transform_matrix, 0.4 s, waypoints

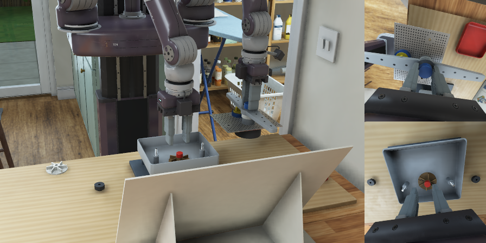R 497 -2 1011, 0 -1 -100, -9 100 -1, 34. L 391 244 1040, 1 0 -100, 100 2 1, 31. Base. Camera 1502 -314 1519, -87 28 -40, 30 95 2
right matrix: -0.996 -0.085 -0.003 0.497 -0.085 0.996 -0.008 -0.002 0.004 -0.008 -1.000 1.011; gripper: 0.034
left matrix: -0.018 1.000 0.009 0.391 1.000 0.018 -0.004 0.244 -0.004 0.009 -1.000 1.040; gripper: 0.031
base: 0.000 0.000 0.000

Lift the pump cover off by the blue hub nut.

right matrix: -1.000 -0.016 -0.003 0.497 -0.016 1.000 -0.001 0.004 0.003 -0.001 -1.000 1.011
left matrix: -0.018 1.000 0.009 0.388 1.000 0.018 0.003 0.247 0.003 0.010 -1.000 1.031; gripper: 0.000
